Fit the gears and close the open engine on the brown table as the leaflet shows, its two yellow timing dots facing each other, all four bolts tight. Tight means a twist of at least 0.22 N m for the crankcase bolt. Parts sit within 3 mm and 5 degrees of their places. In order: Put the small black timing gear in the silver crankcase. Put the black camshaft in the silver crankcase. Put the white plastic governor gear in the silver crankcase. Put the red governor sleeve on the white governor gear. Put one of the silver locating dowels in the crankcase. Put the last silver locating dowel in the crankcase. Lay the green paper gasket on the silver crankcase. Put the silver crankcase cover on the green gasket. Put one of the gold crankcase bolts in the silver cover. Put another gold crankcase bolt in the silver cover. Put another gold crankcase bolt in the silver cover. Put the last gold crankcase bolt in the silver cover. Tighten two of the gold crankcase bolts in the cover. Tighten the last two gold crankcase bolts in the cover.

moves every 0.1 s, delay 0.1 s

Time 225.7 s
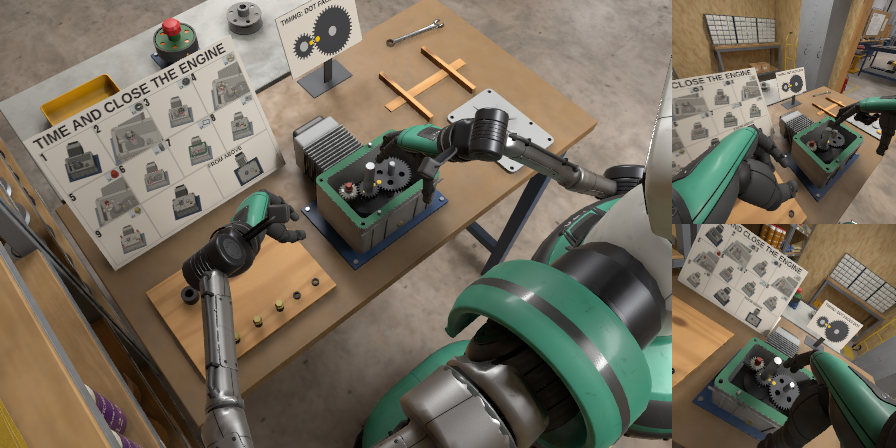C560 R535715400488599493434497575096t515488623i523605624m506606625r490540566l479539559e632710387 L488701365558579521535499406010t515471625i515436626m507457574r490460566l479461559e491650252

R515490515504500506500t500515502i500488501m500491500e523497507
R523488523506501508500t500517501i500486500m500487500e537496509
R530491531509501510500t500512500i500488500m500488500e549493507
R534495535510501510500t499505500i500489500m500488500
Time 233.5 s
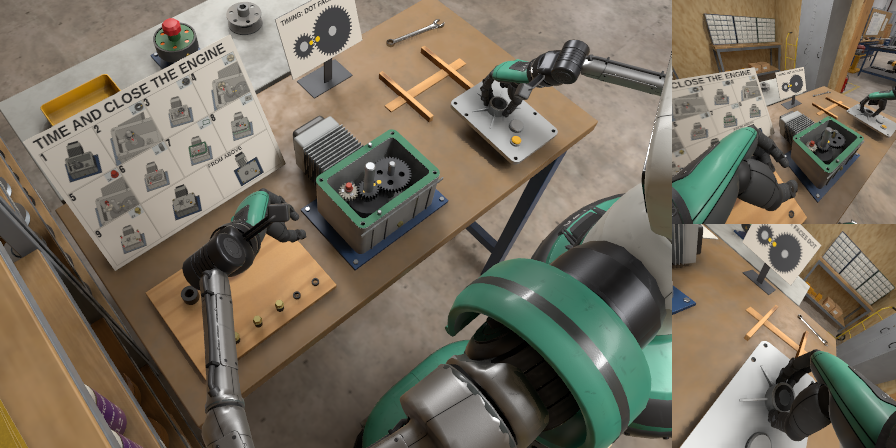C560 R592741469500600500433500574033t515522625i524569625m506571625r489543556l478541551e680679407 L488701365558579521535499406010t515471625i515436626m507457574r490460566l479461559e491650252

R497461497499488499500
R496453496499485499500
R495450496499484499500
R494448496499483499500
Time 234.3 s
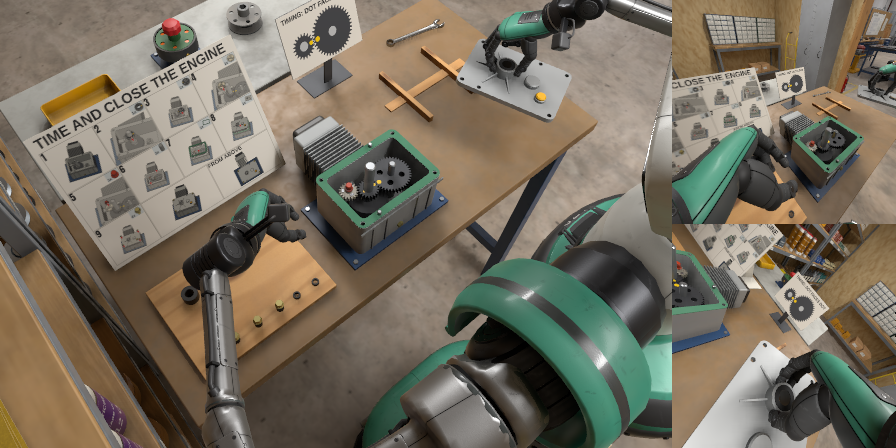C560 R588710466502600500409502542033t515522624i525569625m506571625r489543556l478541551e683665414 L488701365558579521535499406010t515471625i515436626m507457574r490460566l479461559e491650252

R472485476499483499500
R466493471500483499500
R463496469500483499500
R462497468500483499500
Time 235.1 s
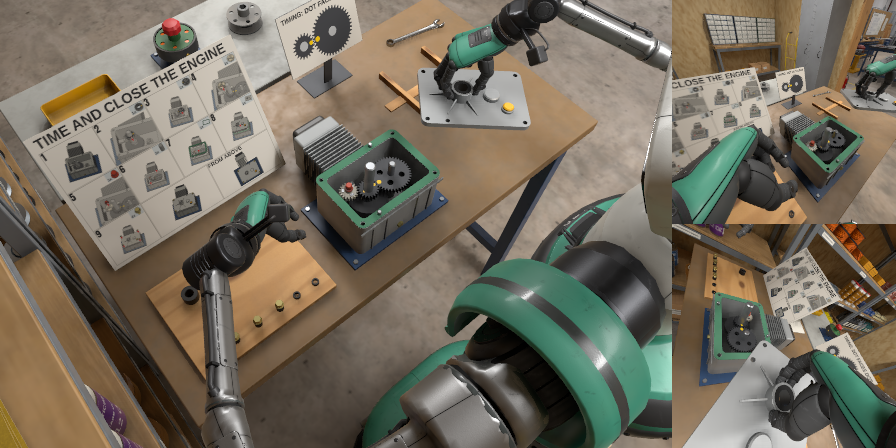C560 R562706443504600502400504497033t515522624i525569625m506571626r489543556l478541551e663677420 L488701365558579521535499406010t515471625i515436626m507457574r490460566l479461559e491650252

R462497468501483499500
R462497468501483499500
R462497468500483499500
R463497468500483499500
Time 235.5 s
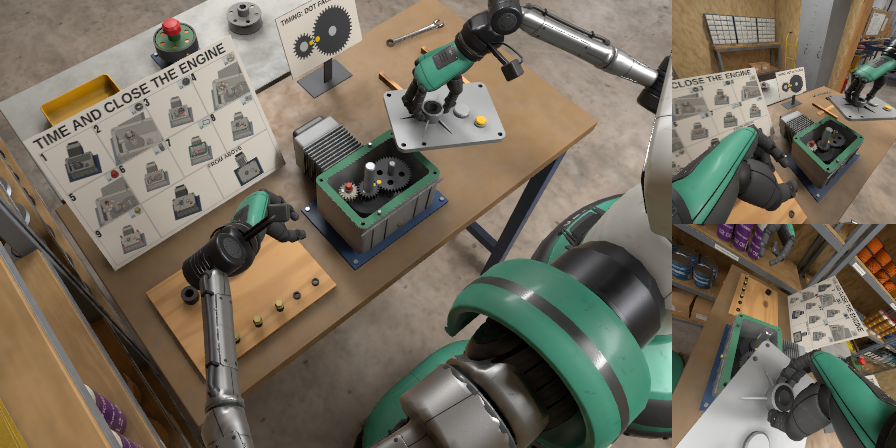C560 R545706429504600504405505470033t516522625i523570625m506571625r489543556l478541551e643682422 L488701365558579521535499406010t515471625i515436626m507457574r490460566l479461559e491650252

R463497468501483500500
R463497468501484500500
R464497469501484499500
R466497470501484499500
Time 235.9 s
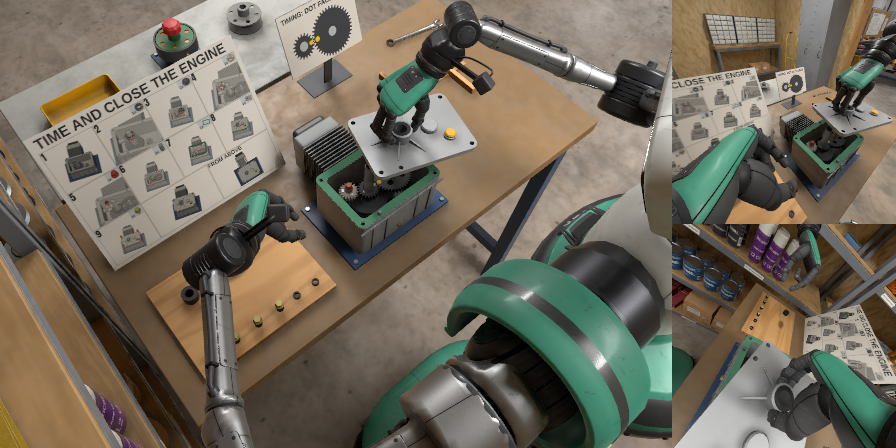C560 R532707418504600505413506452033t516522625i523570625m506571625r489543556l478541551e631683421 L488701365558579521535499406010t515471625i515436626m507457574r490460566l479461559e491650252

R469497473501486500500
R477497480501490500500t501535487
R485496487501493500500
R494496493
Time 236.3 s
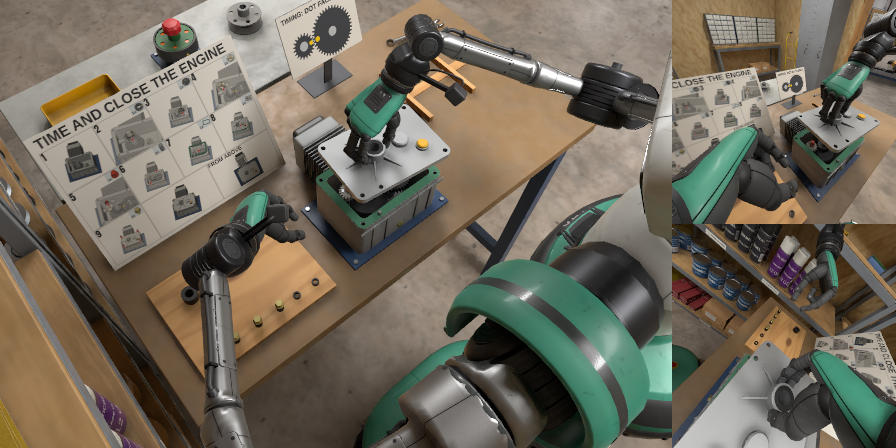C560 R520707408503600507423507437033t516522625i523570625m506571625r489543556l478541551e616682418 L487701365558579521535499406010t515471625i515436626m507457574r490460566l479461559e491650252

hold
hold
hold
hold
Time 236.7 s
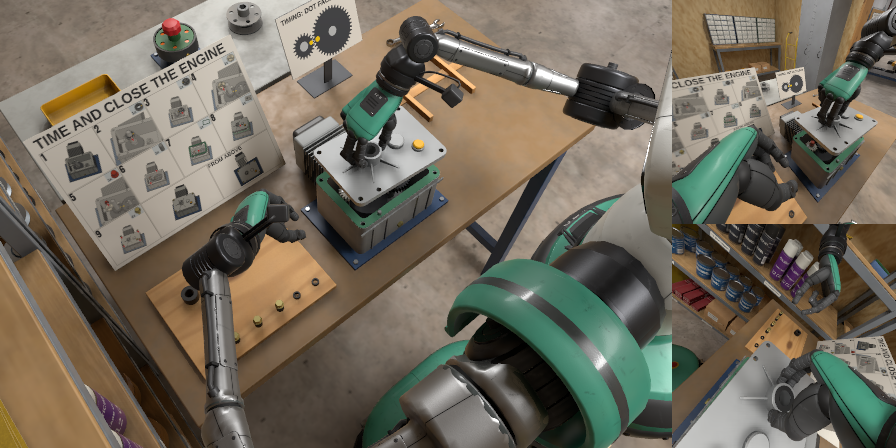C560 R519707407503600507424507435033t516522625i523569625m506571625r489543556l478541551e614681418 L488701365558579521535499406010t515471625i515436626m507457574r490460566l479461559e491650252

hold
Rt500535487i499483495
R501498500501499499500
R501500499502498499500
R501501499502498499500
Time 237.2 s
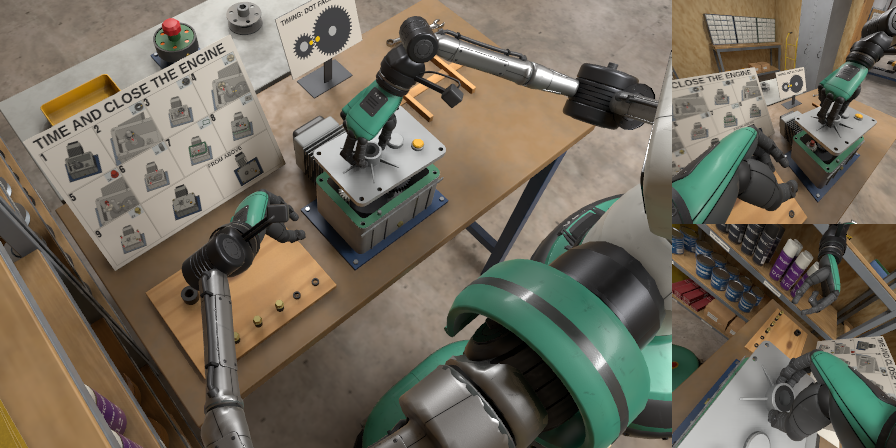C560 R519707407503600507425507435033t514522624i524569625m506571625r489543556l478541551e614681418 L488701365558579521535499406010t515471625i515436626m507457574r490460566l479461559e491650252

R501502498502498499500
R502502498502497499500
R502502498
R502502499
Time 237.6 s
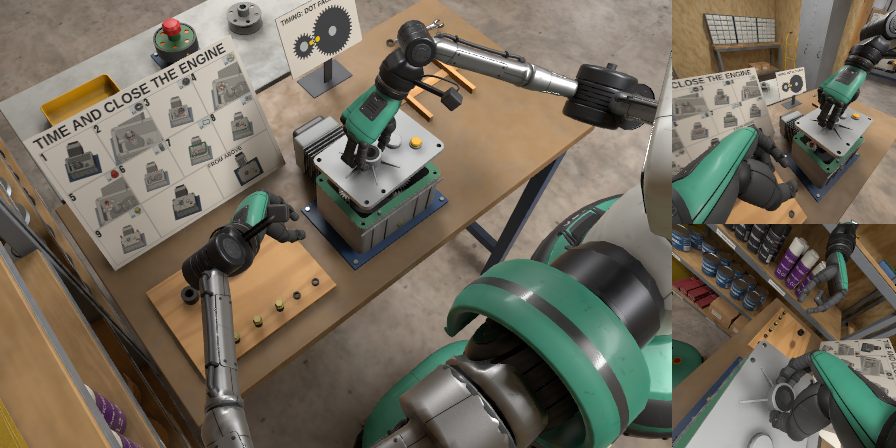C560 R520709407503599510427509432033t513522624i524569625m506572625r489543556l478541551e614682418 L488701365558579521535499406010t515471625i515436626m507457574r490460566l479461559e491650252

R501503499501499500500
R501503499t504535487i497483495
R500503499
R500503499
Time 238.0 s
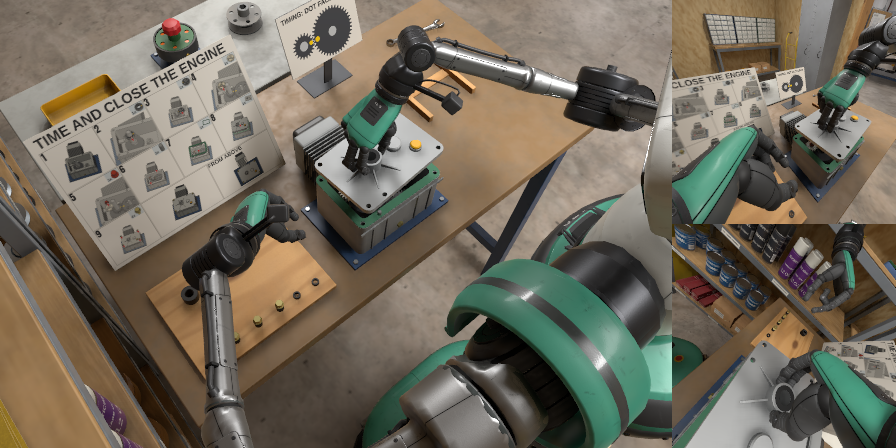C560 R520712407503599510428509431033t514522624i524569625m506572625r489543556l478541551e614683417 L488701365558579521535499406010t515471625i515436626m507457574r490460566l479461559e491650252

R500503499
R500495499
hold
hold
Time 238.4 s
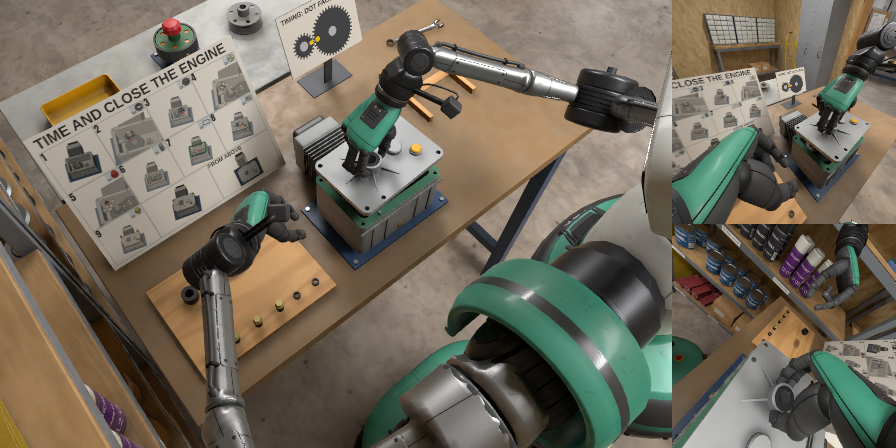C560 R520713407503599510428509432033t514522624i524569625m506572625r489543556l478541551e614683417 L488701365558579521535499406010t515471625i515436626m507457574r490460566l479461559e491650252

hold
hold
hold
hold
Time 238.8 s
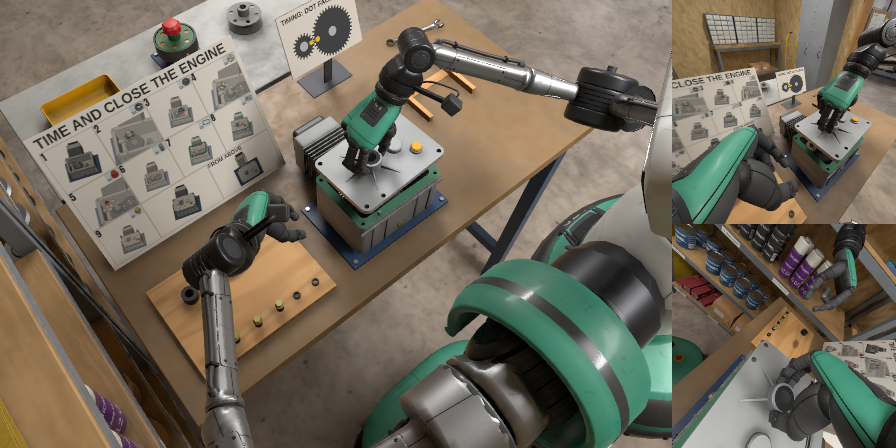C560 R520712407503599510428509432033t514522625i524569625m506572625r489543556l478541551e614683417 L488701365558579521535499406010t515471625i515436626m507457574r490460566l479461559e491650252

R500497498501501499500
hold
R501498497501501500500
R501499498501502501500
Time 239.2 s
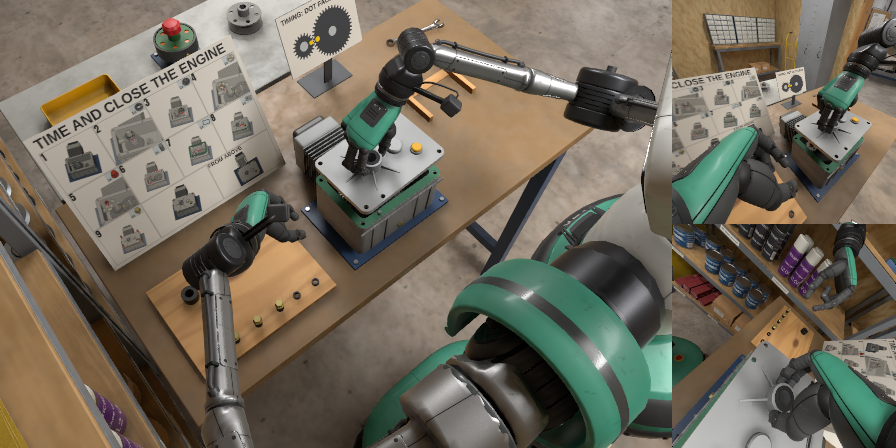C560 R520712407504599510427510432033t514522625i524569625m506572625r489543556l478541551e614683417 L488701365558579521535499406010t515471625i515436626m507457574r490460566l479461559e491650252

R501501498
R500502498501501500500
R500502498
R500502498
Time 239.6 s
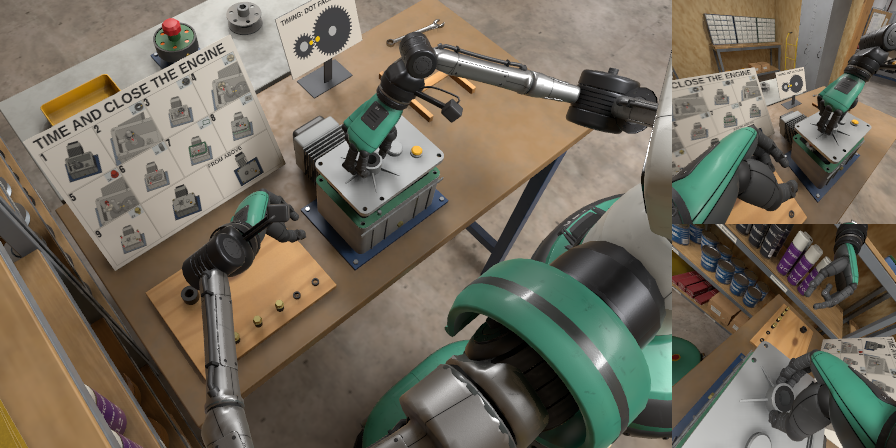C560 R520714407503599511426509434033t514522625i523569625m506571625r489543556l478541551e616684417 L488701365558579521535499406010t515471625i515436626m507457574r490460566l479461559e491650252

R500501498
R500500498501501499500
hold
hold
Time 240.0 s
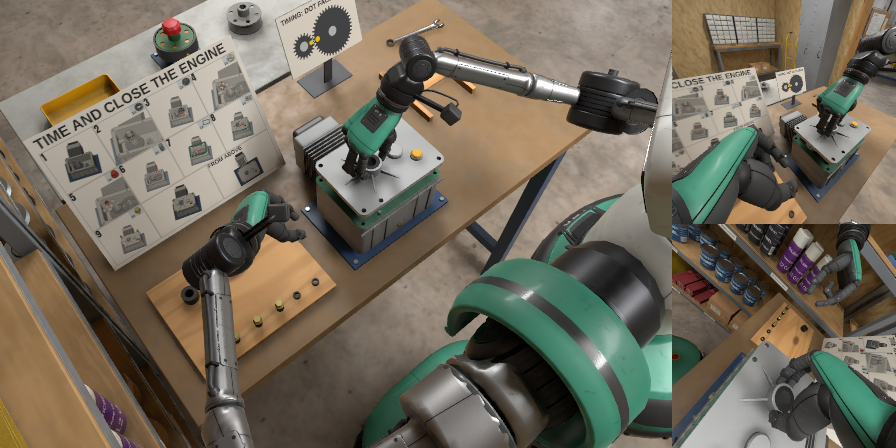C560 R520715407503599511425510435033t514522625i523569625m506572625r489543556l478541551e616684417 L488701365558579521535499406010t515471625i515436626m507457574r490460566l479461559e491650252

R500498499
R500500499
R500503498
R500506498
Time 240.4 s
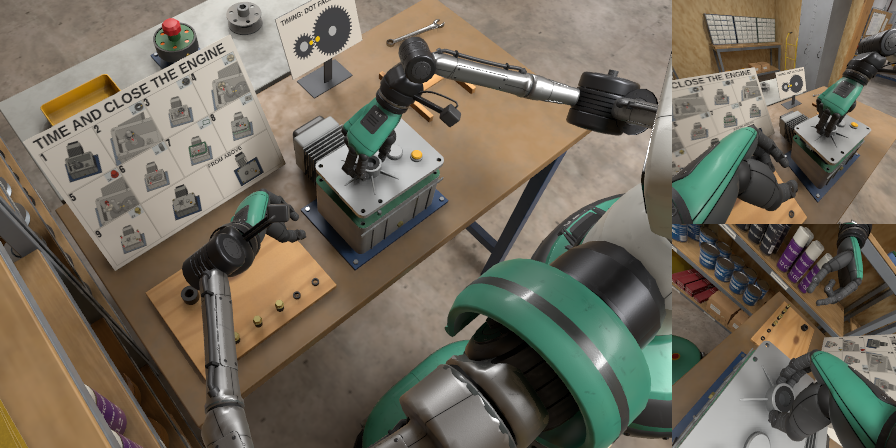C560 R520716407503599512425510435033t515522625i523569625m506571625r489543556l478541551e616685416 L488701365558579521535499406010t515471625i515436626m507457574r490460566l479461559e491650252

R500507499500500500500
R500506499
R500503499
R500501498
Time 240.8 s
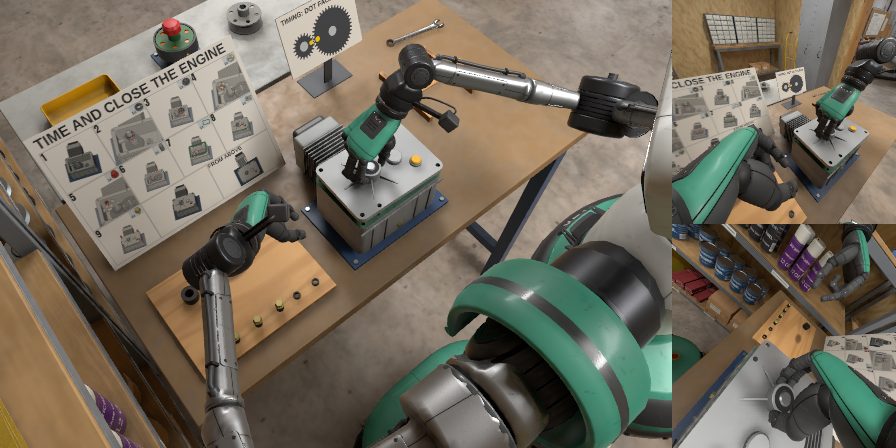C560 R520720407503599511425509435033t515522625i523569625m506571625r489543556l478541551e616686416 L488701365558579521535499406010t515471625i515436626m507457574r490460566l479461559e491650252

hold
hold
hold
hold
R500497499500499500500
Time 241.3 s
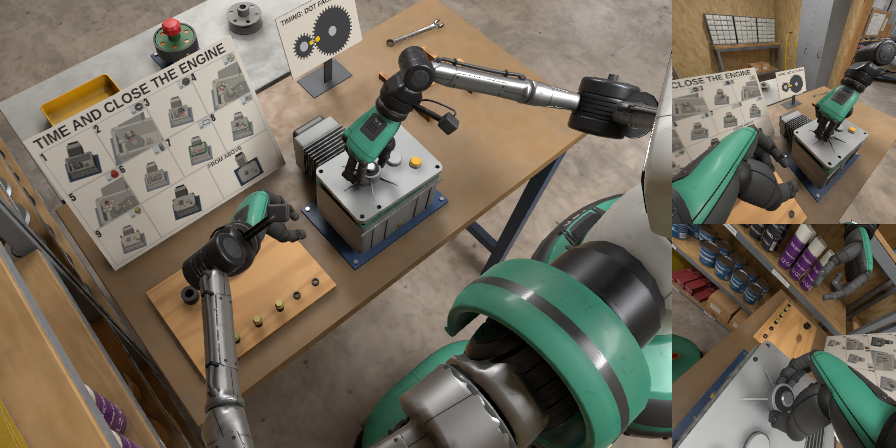C560 R520721407503599511425509435033t515522625i523569625m506571625r489543556l478541551e617686415 L488701365558579521535499406010t515471625i515436626m507457574r490460566l479461559e491650252

hold
hold
R500497498501499499500
R500498498
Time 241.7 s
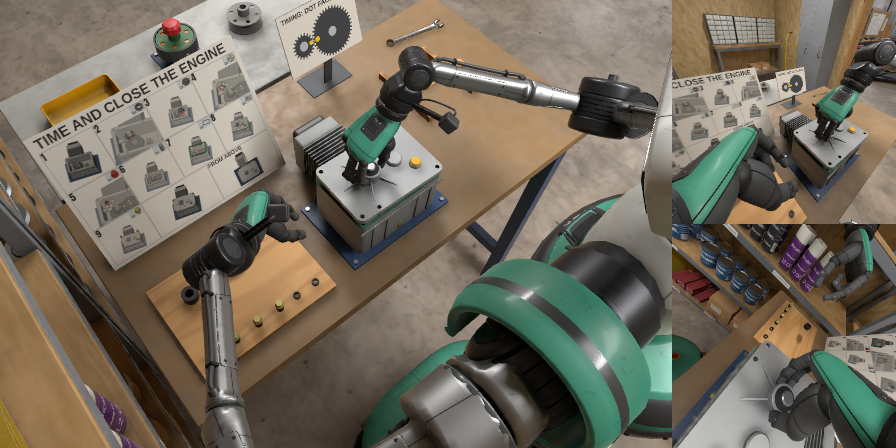C560 R520721407503599511425509434033t515522625i523569625m506571625r489543556l478541551e617686415 L488701365558579521535499406010t515471625i515436626m507457574r490460566l479461559e491650252

R500500499
R500501499500499500500
R500501499
R500501499
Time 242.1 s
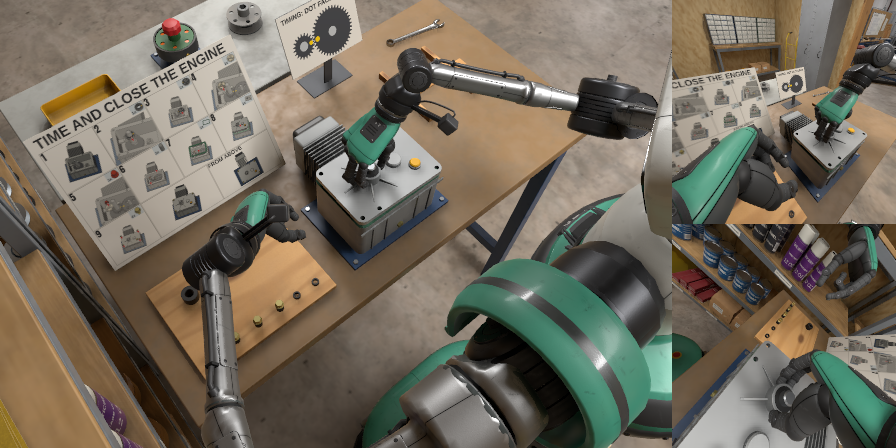C560 R520722407503599511427509433033t515522625i523569625m506571625r489543556l478541551e616686415 L488701365558579521535499406010t515471625i515436626m507457574r490460566l479461559e491650252

R500501499
R500501499
R500501499
R500501498
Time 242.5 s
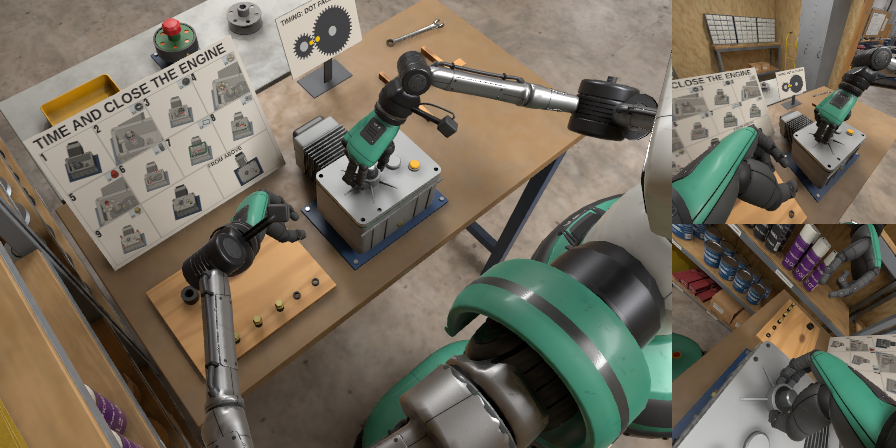C560 R520724407503599511427509433033t515522625i523569625m506572625r489543556l478541551e617687415 L488701365558579521535499406010t515471625i515436626m507457574r490460566l479461559e491650252

R500501498
R500501499
R500502499
R500503499
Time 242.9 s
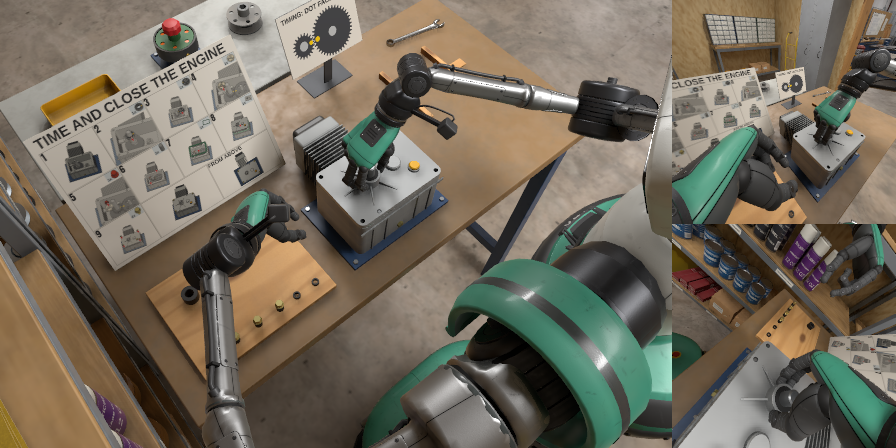C560 R520725406502599511426509433033t515522624i523569625m506571625r489543556l478541551e617687415 L488701365558579521535499406010t515471625i515436626m507457574r490460566l479461559e491650252

R500497499
hold
Rt504536486
hold
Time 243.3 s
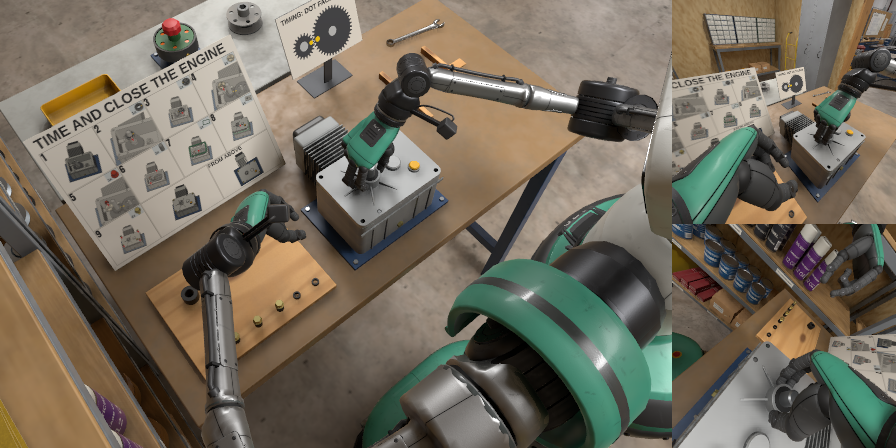C560 R520725406503599511427510433033t515522624i523568625m506571625r489543556l478541551e616687415 L488701365558579521535499406010t515471625i515436626m507457574r490460566l479461559e491650252

hold
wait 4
R500500499t502521495i499491498m500490497
Rt500502500i500499500m500499500
R501500499500500500500t500499500i500501500m500501500
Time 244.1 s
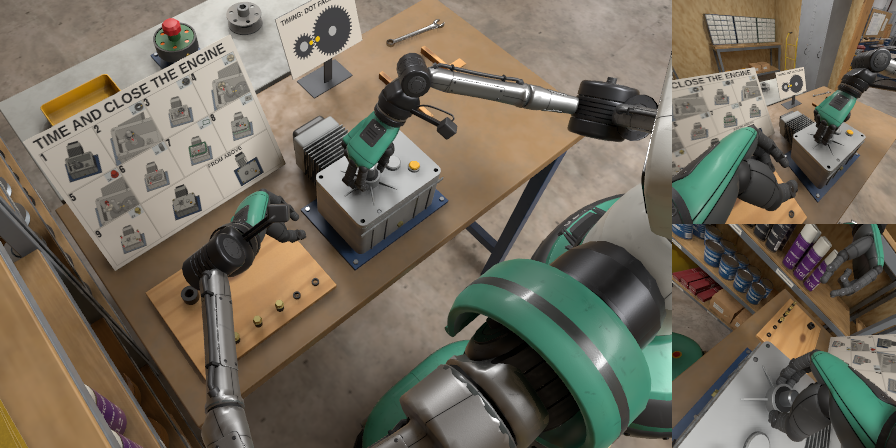C560 R520725406503599511427509433033t515522624i523568625m506571625r489543556l478541551e616687415 L488701365558579521535499406010t515471625i515436626m507457574r490460566l479461559e491650252

Rt500499500i500502500m500502500
Rt500499500i500502500m500502500
Rt500499500i500503500m500503500
Rt501493499i500508500m500507500r500498502l500499501
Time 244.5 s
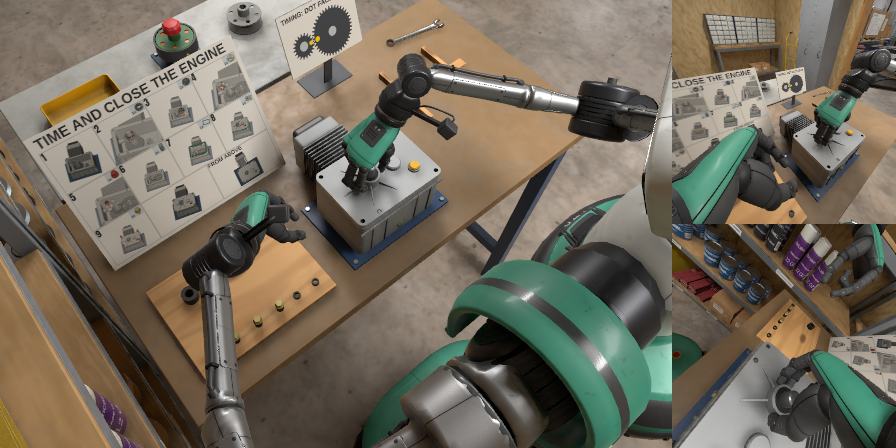C560 R520725406502599511427509433039t514518625i524571625m506574626r489543556l478541551e617687415 L488701365558579521535499406010t515471625i515436626m507457574r490460566l479461559e491650252

Rt501491499i500511500m500510500r500498506l501498505
Rt501494500m500506500r500499505l500499504
Rt500498500r500500503l501499503
Rr500501504l500500502
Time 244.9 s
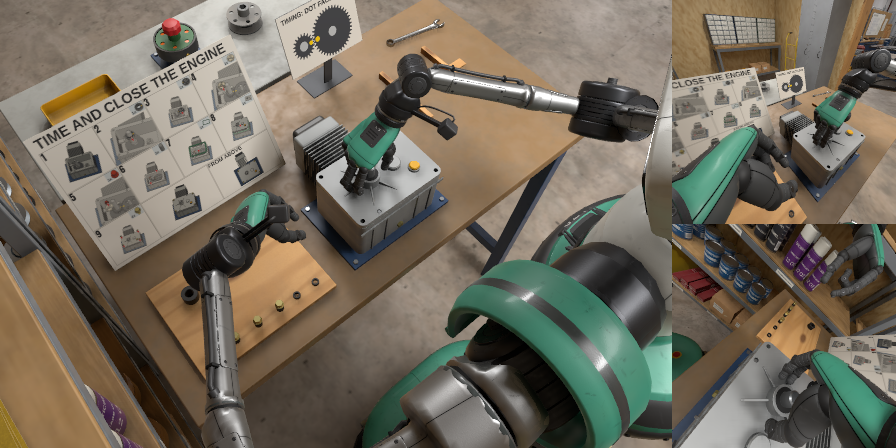C560 R520725406503599511427509433056t515511624i524582625m506583626r490541561l478540555e617687415 L488701365558579521535499406010t515471625i515436626m507457574r490460566l479461559e491650252

hold
R500499500r500500502l500500502
R500497500r500500502
R500493500l501500502
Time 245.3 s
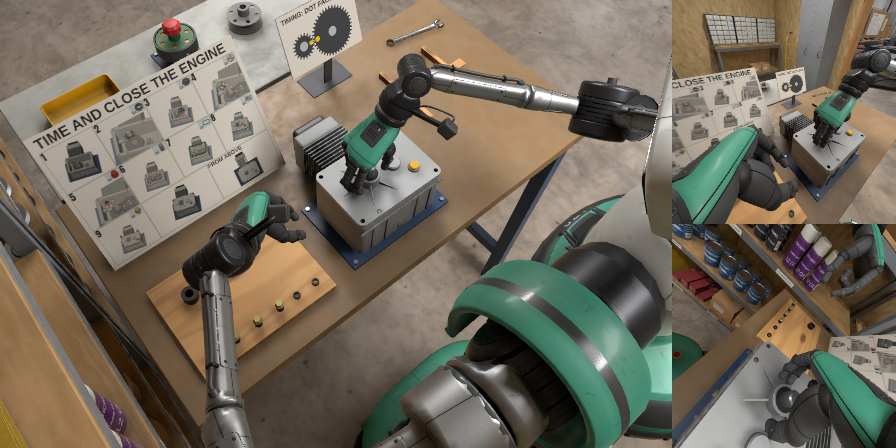C560 R520724406503599511427509433056t515511624i524582625m506583626r490541564l478539557e617687415 L488701365558579521535499406010t515471625i515436626m507457574r490460566l479461559e491650252

R500487500r500499501
R500481500r500499501
R500476500l500500501
R500475500
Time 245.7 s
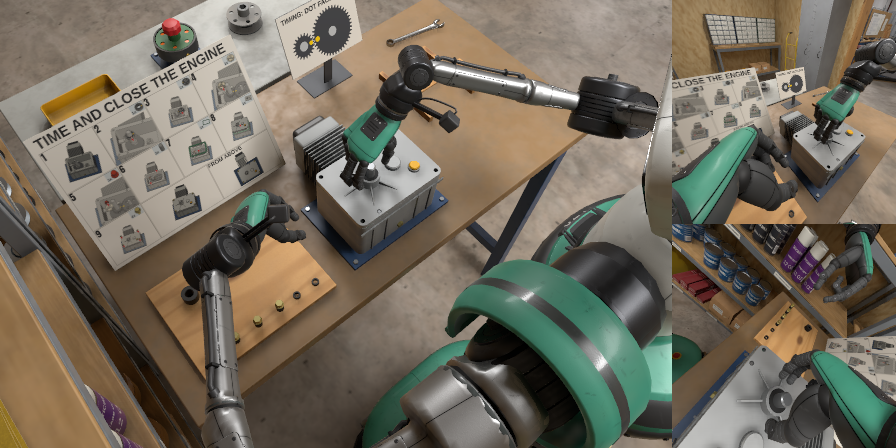C560 R520718406503599511427509433057t515511624i524582625m506583626r490540566l478539559e616685416 L488701365558579521535499406010t515471625i515436626m507457574r490460566l479461559e491650252

R500478500
R500485500
hold
R500498500
